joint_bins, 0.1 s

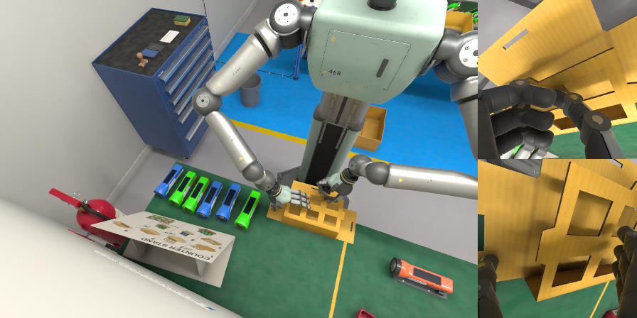R joints 59 36 -104 95 -42 -3 24, 381 -55 855, -15 45 -88, -39 79 47, 126, tips 0 -79 143, 23 74 146, 0 74 147, -23 74 147. L joints 47 41 -103 122 -40 -55 22, 297 73 880, 22 -23 -95, 52 85 -8, 0, tips 0 0 145, 23 -11 109, 0 -11 108, -23 -10 108. Torso joints 918. Base. Camera 808 4 1872, -45 -30 -84, -45 89 -8

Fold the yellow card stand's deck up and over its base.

129 127 127 129 127 125 126 255 128 128 128 128 128 128 128 128 128 128 128 128 128 128 128 128 128 128 128 0 128 128 128 128 128 128 128 128 128 128 128 128 128 128 128 128
